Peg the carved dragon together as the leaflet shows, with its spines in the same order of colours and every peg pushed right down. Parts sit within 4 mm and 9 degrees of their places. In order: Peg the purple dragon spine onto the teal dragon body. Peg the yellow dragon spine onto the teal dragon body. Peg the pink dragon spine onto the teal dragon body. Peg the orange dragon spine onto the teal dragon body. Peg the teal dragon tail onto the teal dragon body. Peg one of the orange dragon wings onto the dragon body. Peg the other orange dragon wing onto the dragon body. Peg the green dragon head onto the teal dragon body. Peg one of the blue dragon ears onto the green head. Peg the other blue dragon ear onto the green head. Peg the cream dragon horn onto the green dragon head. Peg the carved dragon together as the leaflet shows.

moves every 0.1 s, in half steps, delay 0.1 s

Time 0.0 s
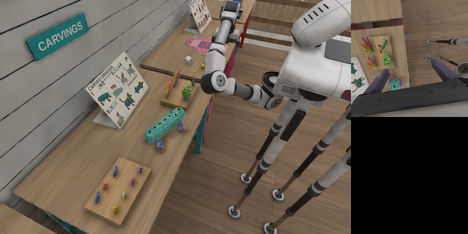C545 R567638512504600508597498475110e543628434

hold
R500496500
R500482500e500482500
R500466500e500466500
R500452500e500454500
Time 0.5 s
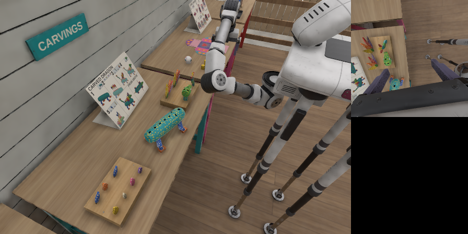C545 R567634512504600508597498475110e543625434

R500448500e502452502
R500452500e502454502
R500458500e500458500
R500458500e500458500
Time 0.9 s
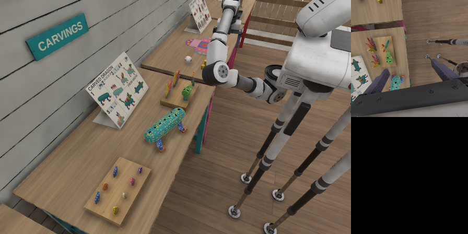C545 R567624512504600508597498475110e543615434

R500458500e500458500
R500460500e500460500
R500464500e498462498
R500478500e498472496
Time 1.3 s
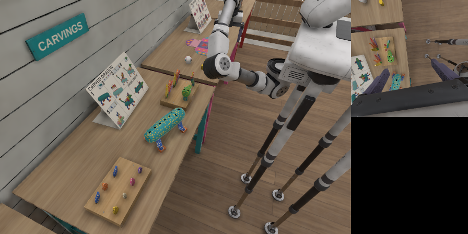C545 R567616512504600508597498475110e543607434

R500492500
hold
hold
hold
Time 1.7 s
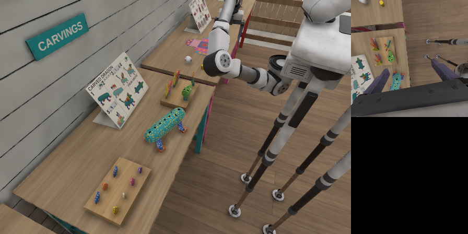C545 R567615512504600508597498475110e543605434

hold
B500502500
B502507500
B504515499
B506523499
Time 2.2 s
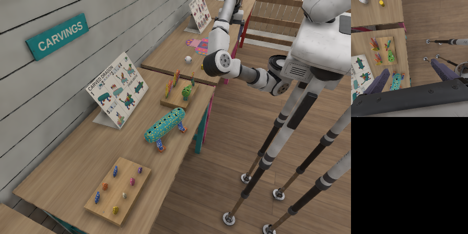C545 R566615511504600508597498475110e541605432

B507530498
B508536498
B509539498
B510540498
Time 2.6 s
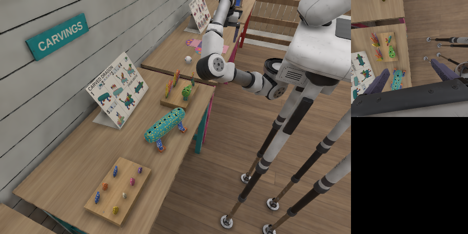C545 R557615502504600508597498474110e531605422

B510538498
B509535498
B507530499
B505523499
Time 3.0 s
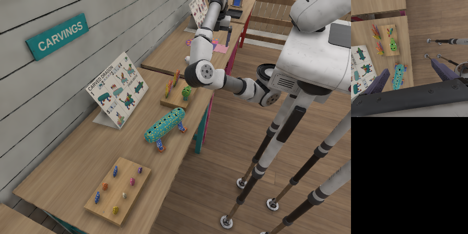C545 R546615491504600508596498474110e521605412

B504515499
B502507499
hold
hold
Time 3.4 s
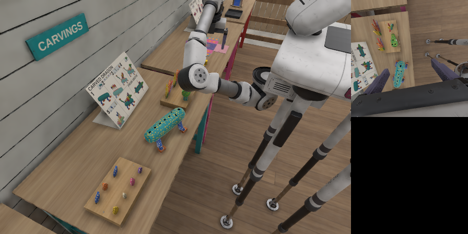C545 R542615487504600508596498473110e518605409

hold
hold
hold
hold
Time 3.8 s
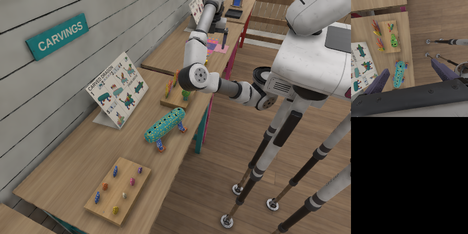C545 R543615487504600508596498473110e518605410

R504500501502502498500
R510500503501502496500
R517498504503504492500
R525496507506506487500e490518512
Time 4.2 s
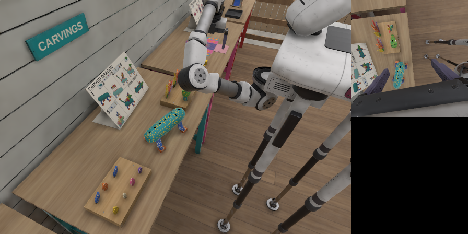C545 R544615487506599508596496472110e517606410

R531494508508510485500e484526516
R539494507509512480500e484528518
R547490505509514477500e483532521
R555488504510516470500e481538525
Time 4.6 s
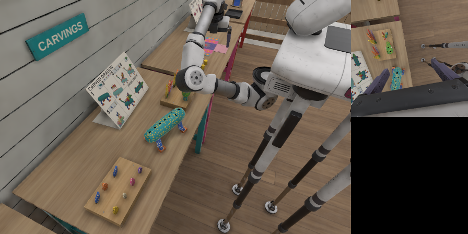C545 R551614489519597513593487465110e514612414

R559482500509518466500e480544529
R562478495511520464500e478552533
R565472487510522460500e479556539
R568466478508524456500e480562543
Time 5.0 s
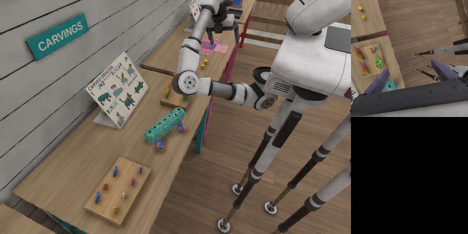C545 R564610488543589516582469452110e510621420

R565460471505526453500e483566549
R561454461505528449500e487568552
R553448448502532445500e490578556
R542442438500534443500e493580564
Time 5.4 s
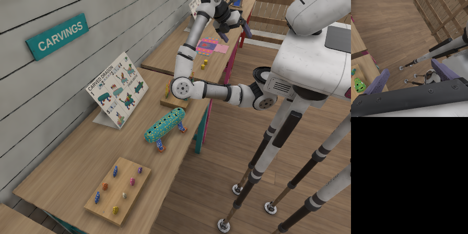C545 R577601481573568509557447437110e507635431

R526440428496538442500e501586563
R509440420494542442500e507592566
R488438413490546441500e516590572
R465442410486550441500e525596573
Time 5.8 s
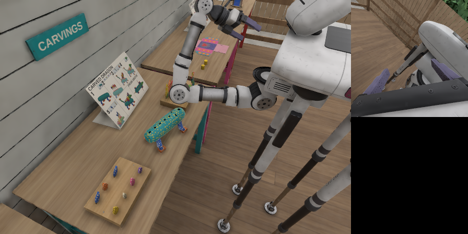C545 R581588466593534484513431429110e509653444

R442450405487558439500e535602576
R420462406499570439500e547600586
R416478419522576440500e551572592
R431494443542570441500e547538586
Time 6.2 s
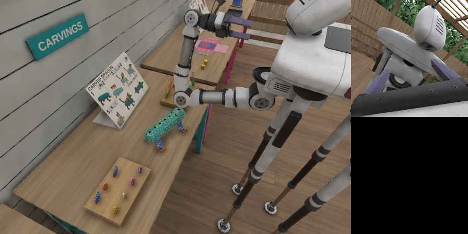C545 R568579447582494444454435439110e517671461

R450504463552560442500e539514577
R460508477552554442500e534498572
R462508485546552439500e536494568
R461508493541552436500e538488567
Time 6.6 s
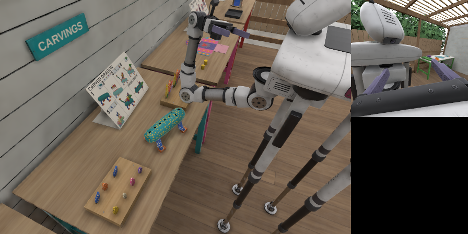C545 R558579440549492413413483453110e525672475

R456506500535556430500e542488567
R446504506528562429500e553486577
R440500506518566443500e569484587
R440498503512564470500e582480591
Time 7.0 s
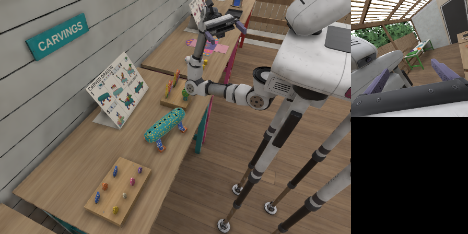C545 R548580440508499400407536492110e536669491

R439498499512556500500e587480585
R437504499514548516500e594478578
R434510507517546522500e601480570
R434518518521544523500e606480564
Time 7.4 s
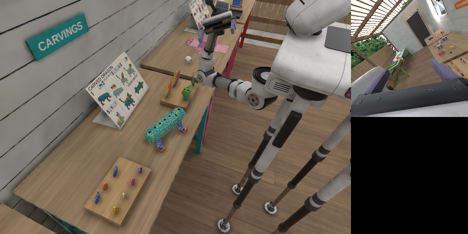C545 R535580440469507405412536531110e554665507

R433524528523544521500e609478555
R433532538525542521500e612480547
R436538549529540518500e611482539
R442544561531538516500e613480530
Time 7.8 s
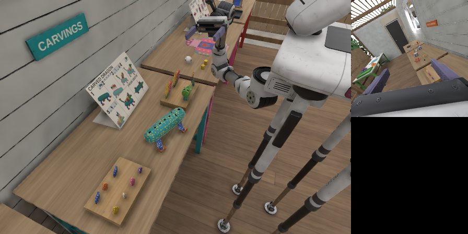C545 R521586447441516421423517561110e577661517

R447548568530538514500e614482522
R454554575532536512500e613484514
R461558582532534510500e612486506
R469562583533530507500e607482499
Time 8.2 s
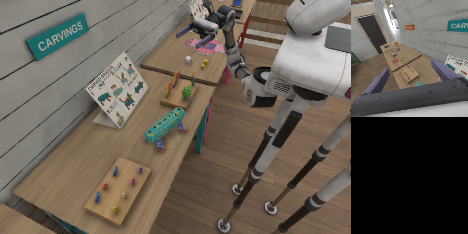C545 R511596461421525444442495581110e599658520

R474572574535524501500e606476495
R475586548533512493500e592462493
R473598510526498484500e566452495
R473604478517488477500e536444497
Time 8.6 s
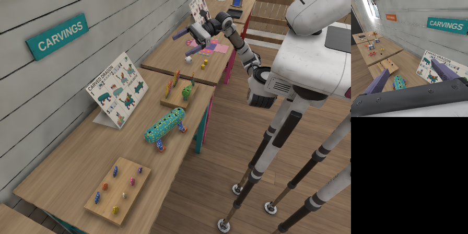C545 R505612474415536462453476585110e617651518

R479604463512484474500e520440499
R486602462509484475500e512442498
R495598468505484477500e512448496
R501592478503488477500e509448495
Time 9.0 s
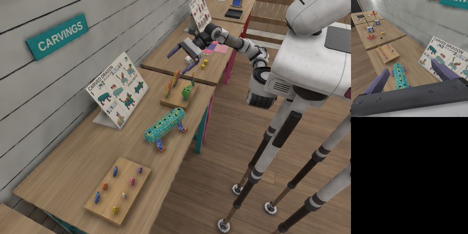C545 R501633467427553457440479577110e620640518

R506586485501490480500e513452494
R510580488499492480500e507454493
R513572492499494482500e505460493
R516566496500496484500e507464493
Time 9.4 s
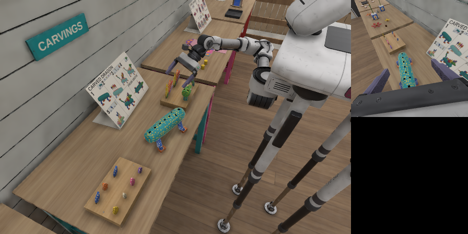C545 R502650463439563452432489573110e622631517

R516558498500498486500e507468493
R516550500498500488500e507472493
R514542502499500490500e503476493
R512536502499500490500e503478495
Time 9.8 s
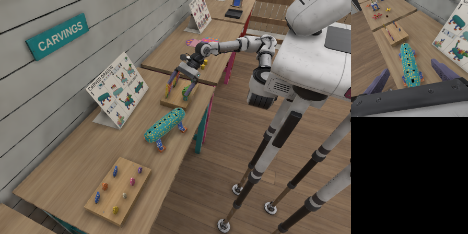C545 R505662463445568451431496572110e624625515

R510530503501500492500e501482496
R508522503499500494500e499488496
R507514503499500496500e502492498
R504506501
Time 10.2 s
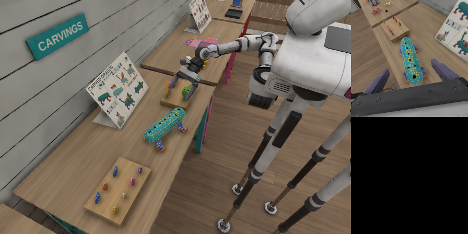C545 R507668463449570451430500572110e624623515

R502502500
hold
hold
R489500481500500500460
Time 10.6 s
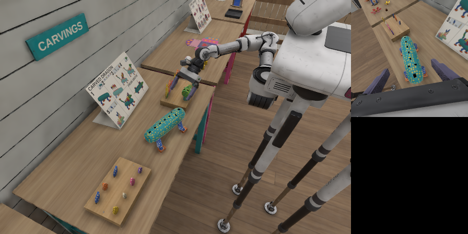C545 R507668464449571451430500572110e624622515

R478502459500498500460
R466514432500494500460
R458526415500490500500
R452532406500486500460
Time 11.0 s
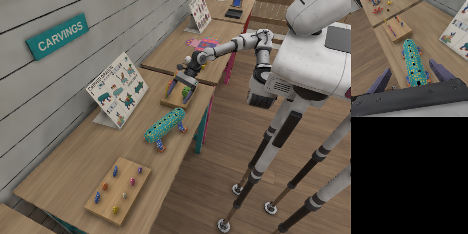C545 R501671451451571449428500569086e611618517

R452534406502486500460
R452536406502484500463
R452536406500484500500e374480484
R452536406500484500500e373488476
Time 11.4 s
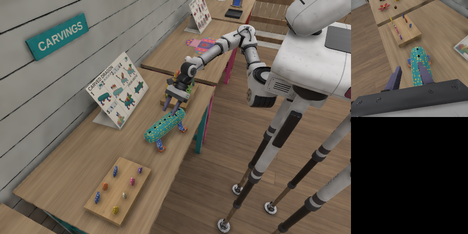C545 R490678431458571444420501560034e586614516

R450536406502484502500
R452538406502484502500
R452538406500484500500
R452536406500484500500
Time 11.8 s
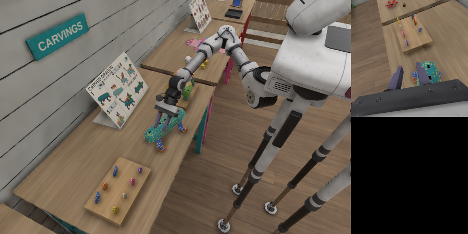C545 R480686412465572440414500550034e560615508

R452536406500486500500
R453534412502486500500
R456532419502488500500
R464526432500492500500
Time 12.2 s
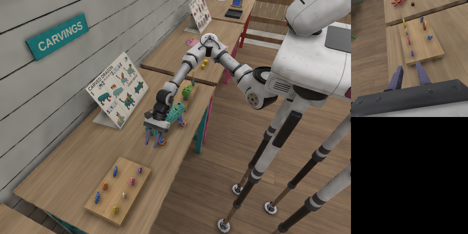C545 R471693393472572437409500541034e540621497

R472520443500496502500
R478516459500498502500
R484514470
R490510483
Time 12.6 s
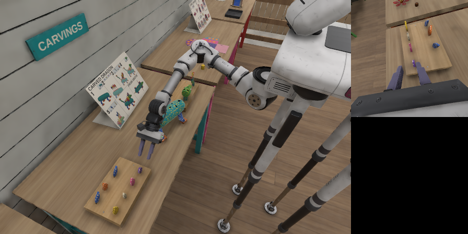C545 R466697384473572436408500539034e531624490

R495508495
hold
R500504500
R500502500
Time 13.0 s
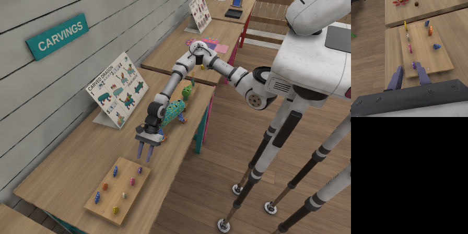C545 R465698383473572436408500539034e531624489

hold
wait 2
R495518493
R488538486
R481556478
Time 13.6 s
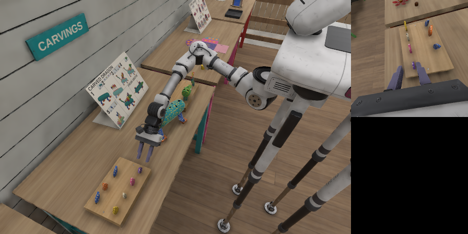C545 R464701382473572436408500539034e529626487

R479560477
R483552478500498500500
R488540486
R493524493
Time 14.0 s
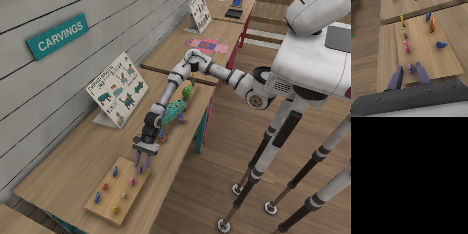C545 R461712378474572436408500538034e524634482

R498512498
R500506500
R500504500
hold
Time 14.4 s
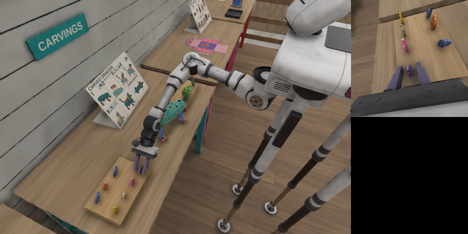C545 R460715377473572436408500539034e523635482

hold
R500500500
hold
hold
R500500500500500500466
R502500500
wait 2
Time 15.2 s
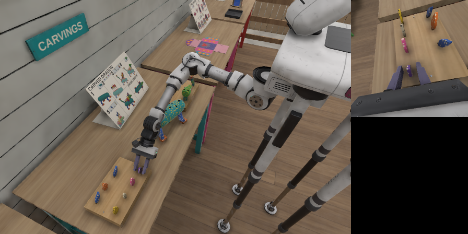C545 R460715377473572436408500539034e523635482

hold
hold
hold
hold
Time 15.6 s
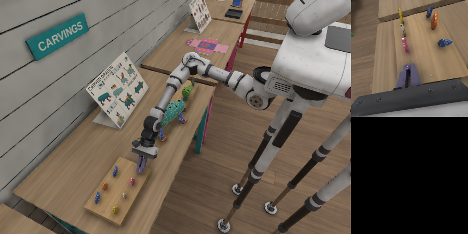C545 R460715377473572436408500539007e523635482

hold
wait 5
R500472500
R501444504500502500500
R510432527500506500500
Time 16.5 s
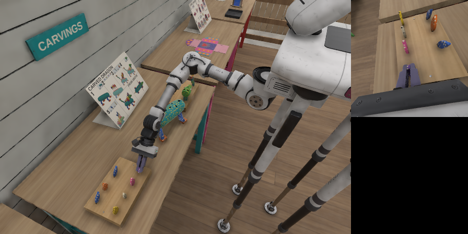C545 R460709377473572436408500539007e524632483

R518438554500510500500
R525444575500514500500
R528448583500518500500e568430549
R531450587500520498500
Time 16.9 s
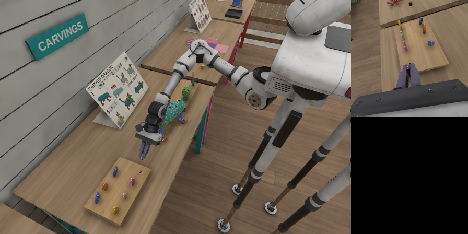C545 R465697391467572439412500548007e535618492

R531450589500520498500e581468559
R529450591500518498500e589502570
R529452589500518500500e592502564
R526460583500518500500e586500550
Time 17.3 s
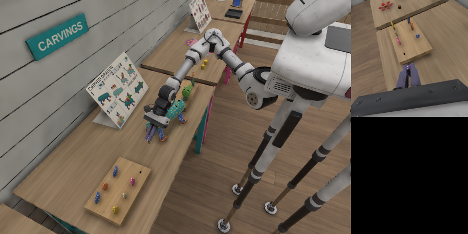C545 R471687410459572444420500559007e553614504

R523466576502516500500e577512546
R518474566502512498500
R514482557500508500500
R512494545500504500500
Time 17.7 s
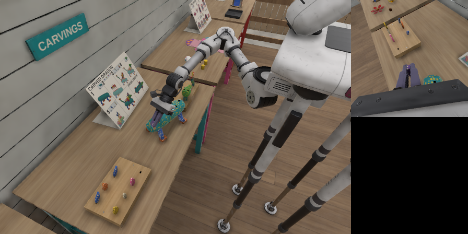C545 R476681424454573449425500567007e568616512

R509502533500502500500
R505508520
R501512508
R500512500
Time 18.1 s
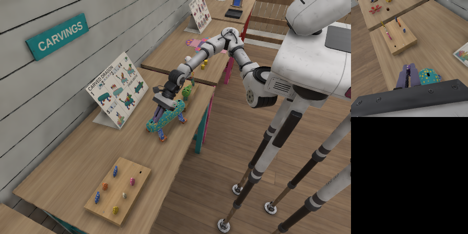C545 R477682429454573449426500567007e572618514

R500508498
R500504500
R500502500
R500502500
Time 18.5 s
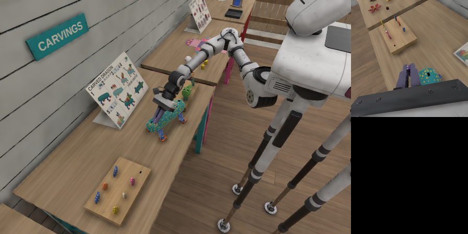C545 R477683428454573449426500567007e571618514

hold
hold
hold
R502494514
R502490530
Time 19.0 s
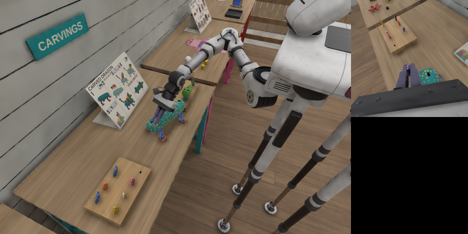C545 R477683429454573449426500567007e572618514

R503488548
R504488554
R504490554498498500500
R503494548
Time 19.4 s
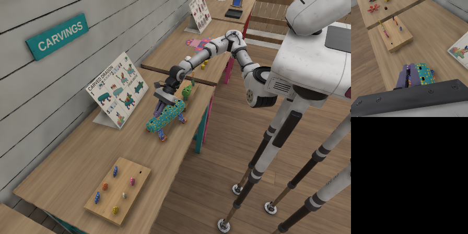C545 R478681440454572449426500567007e580623517

R501500536
R502506526
R502512514
R501512506
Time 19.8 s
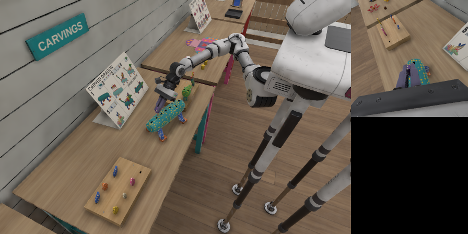C545 R478682445454572448426500567007e584627519

R500510500
R500508500
hold
R500502500
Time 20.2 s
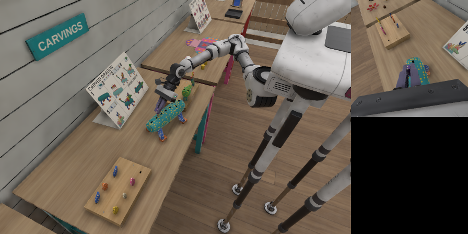C545 R478683446454572448426500567007e584628519

hold
R500502498
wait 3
R498500502
R494502503
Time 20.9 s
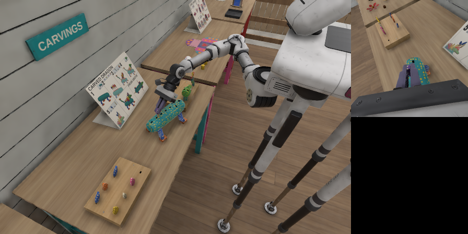C545 R478684445454572448426500567007e583628519

R492504503
R490506503
R490504503
R492504503
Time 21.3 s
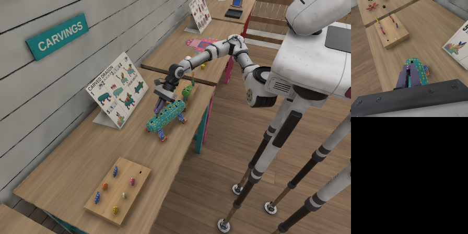C545 R477684446454572448426500567007e582629519

R494506503
R498510500
R500512500
R500512500
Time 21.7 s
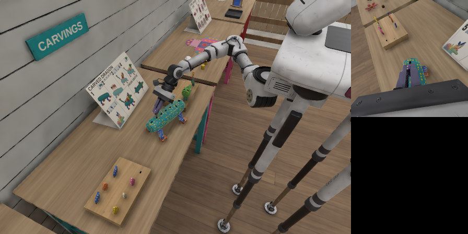C545 R476686446454572448426500567007e581630519

R500510500
R500510500
R500512500
R500512500
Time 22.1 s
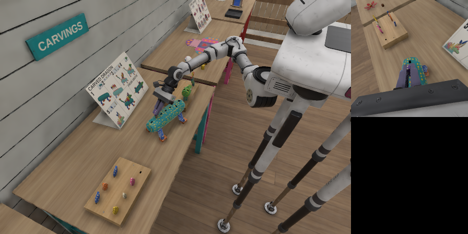C545 R476688447454572448426500567007e581631519

R500512500
R500512500
R500512500
R500512500
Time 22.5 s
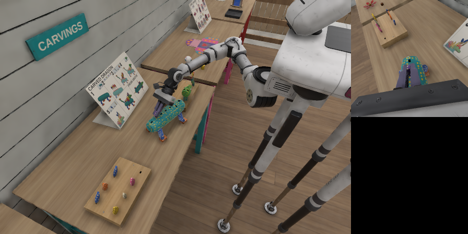C545 R476691446454572448426500567007e581632519

R500512500
R500512500
R500500500
hold
